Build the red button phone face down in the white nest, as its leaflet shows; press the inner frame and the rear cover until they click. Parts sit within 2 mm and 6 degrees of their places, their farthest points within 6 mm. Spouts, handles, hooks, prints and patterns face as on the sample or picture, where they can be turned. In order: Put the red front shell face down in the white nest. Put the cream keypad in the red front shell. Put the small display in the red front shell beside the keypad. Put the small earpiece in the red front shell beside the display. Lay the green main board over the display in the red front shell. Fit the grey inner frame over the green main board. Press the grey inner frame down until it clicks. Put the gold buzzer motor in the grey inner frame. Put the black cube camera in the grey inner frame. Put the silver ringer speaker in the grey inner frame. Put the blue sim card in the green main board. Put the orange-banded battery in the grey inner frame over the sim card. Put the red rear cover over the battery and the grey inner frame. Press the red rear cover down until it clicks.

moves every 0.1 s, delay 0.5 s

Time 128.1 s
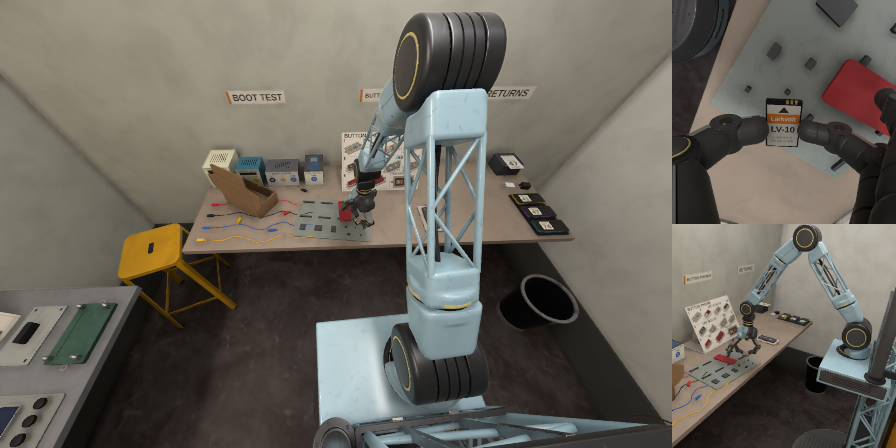C552 R528693407500600500456500590026t500474659i530595675m500523661r470608670e537528342

R553501504500534499500
R553501504500534499500
R552502504500533498500
R552502503501533498500
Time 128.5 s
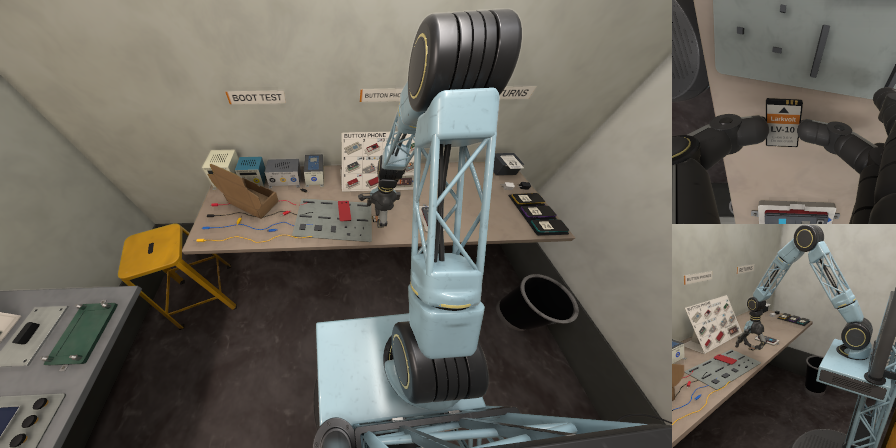C552 R549693408500600499503501600026t500474659i530595676m500523661r470608670e542528343

R551503504501533499500
R551504503501534499500
R550506504500534499500
R548506503500533499500
